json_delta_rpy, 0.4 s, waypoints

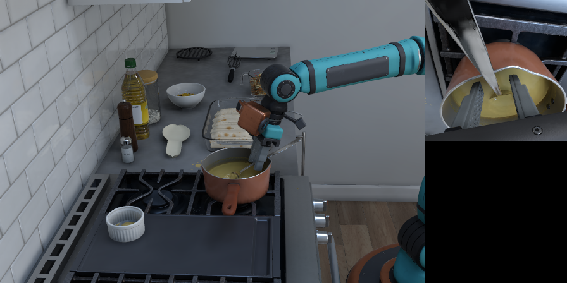R 588 187 113, 28 10 -95, -34 94 0, 37. Camera 532 1488 811, 12 -89 -44, -99 -10 -5

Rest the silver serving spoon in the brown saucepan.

{"arm": {"position": {"x": -5.0, "y": -2.2, "z": 16.0}}}
